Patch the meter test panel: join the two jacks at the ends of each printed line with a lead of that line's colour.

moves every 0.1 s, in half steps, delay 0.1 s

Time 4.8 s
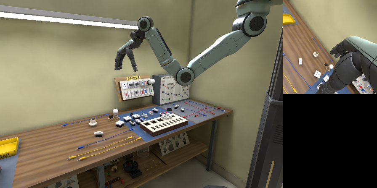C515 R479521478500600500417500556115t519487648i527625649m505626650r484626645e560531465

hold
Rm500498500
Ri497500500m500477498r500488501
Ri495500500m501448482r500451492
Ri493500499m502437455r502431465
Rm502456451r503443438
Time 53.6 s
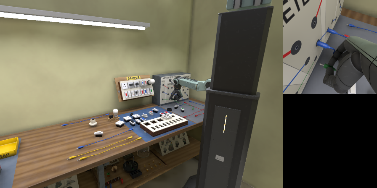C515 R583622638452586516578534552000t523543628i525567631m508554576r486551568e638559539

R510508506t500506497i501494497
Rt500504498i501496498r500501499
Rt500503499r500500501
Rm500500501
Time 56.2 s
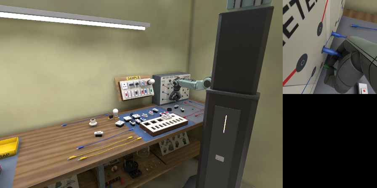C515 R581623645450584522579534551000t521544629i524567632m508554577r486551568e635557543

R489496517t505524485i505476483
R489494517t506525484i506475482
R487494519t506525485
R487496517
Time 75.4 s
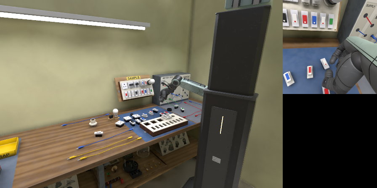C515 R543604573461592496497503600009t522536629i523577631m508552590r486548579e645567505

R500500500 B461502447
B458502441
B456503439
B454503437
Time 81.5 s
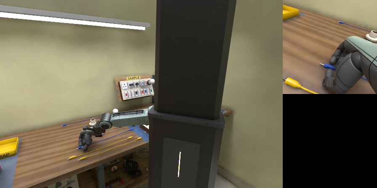C515 R413637449464591479442496581007t522537628i524576631m508552590r486548579e537565433

R500504502i501494500
Rt499502500i500494499
Ri500494499
Rt499503501i500499500
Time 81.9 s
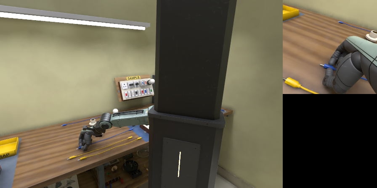C515 R413637449464591479442496581001t523540628i524568631m508552590r486548579e537565433

Rt499501499i500499499m500500499
Rt500503498i501496498m500500497r500500497
Rt500505497i501493496m500500496r500500496
Ri501494497m500500496
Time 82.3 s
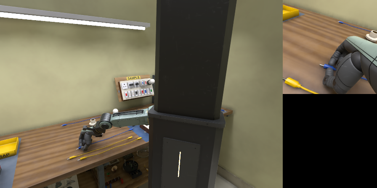C515 R413637449464591479442496581000t523541628i525567630m508552587r486548578e537565433

Rt500507498i501494498m500500496r500500497
Rm500500496r500500497
Rm500500496r500500497
Rt501507497m500500496r500501497
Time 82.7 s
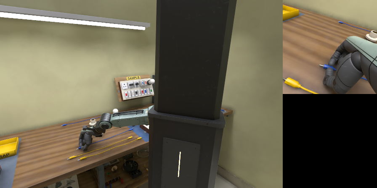C515 R413637449464591479442496581000t523541628i525566630m508552582r486548573e537565433

R502498502i501494497m500500496r500501497
R506474506498498500500
R513446511496498502500t501506498i501495498m500501497r500501497
R525420519494498504500t500504499i500497499
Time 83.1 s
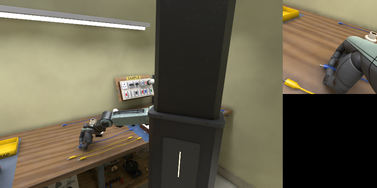C515 R414633450464591478441497581000t523541628i525566630m508553578r486549570e538566433

R535406528492496506500m500501499r500502499
R544398536492494508500i501496498r500501499
R546394540490494508500t501505497
R548394542490494508500t501506497i501495497
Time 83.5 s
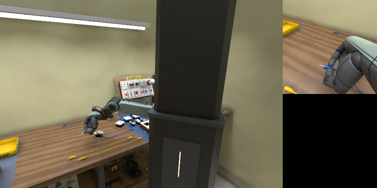C515 R422612457460587472439498579000t522541628i525566631m508554576r486551568e549567433

R552394546490492508500t501507497i501494497r500501500
R554396548490492508500
R556396550490494510500t501508497i501493497
R558400551490494510500
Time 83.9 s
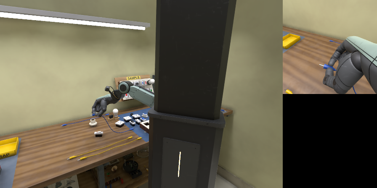C515 R433589466456582464435499576000t523541628i525566631m508554576r486552568e556568432

R562406553492492510500
R567410557495490512500
R567416559495490512500
R569424561495490512500
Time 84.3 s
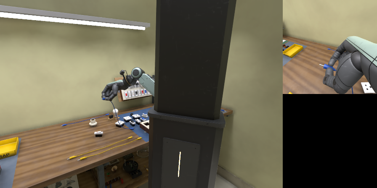C515 R447568477450576457431496573000t523542628i525566631m508554576r486552568e558568433

R571430561497490514500
R573432561499488514500
R575434559499486514500
R574428555497484512500
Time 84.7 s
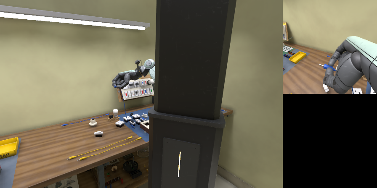C515 R463552490446569452427490567000t523542628i525566631m508554576r486552568e555568438

R570414545496480508500
R556402534496482506500
R531392523500492506500
R505398514504506506500
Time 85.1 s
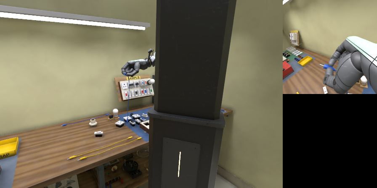C515 R476532498447564445420485559000t523542628i525566631m508554576r486552568e552565455

R478428511508522510500
R470462511509528512500
R482484507504518508500
hold
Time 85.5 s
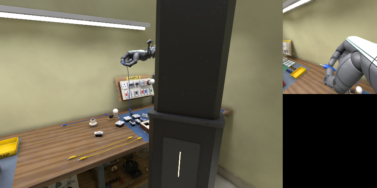C515 R472519501436564457431477568000t523542628i525566631m508554576r486552568e549563461

R500500502500502502500t500506498i501494497m500500499r500500499
Rt500503498i500496498
Rm500500501r500499501
Rm500500502r500499502
